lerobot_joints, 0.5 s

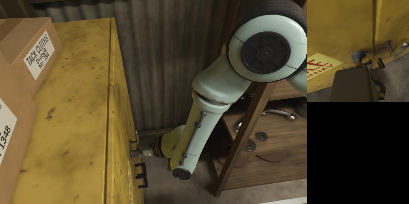R joints -52 65 9 107 -15 -50 -7, 611 501 839, 23 84 -50, 96 -26 0, 40. Camera 239 450 1467, 69 -6 -72, -13 -99 -4
{"j1.pos": -52.2, "j2.pos": 64.9, "j3.pos": 9.4, "j4.pos": 107.4, "j5.pos": -15.0, "j6.pos": -50.0, "j7.pos": -7.0, "grip.pos": 100}

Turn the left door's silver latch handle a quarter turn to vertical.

{"j1.pos": -53.7, "j2.pos": 62.6, "j3.pos": 9.1, "j4.pos": 112.7, "j5.pos": -12.9, "j6.pos": -53.3, "j7.pos": -7.7, "grip.pos": 100}
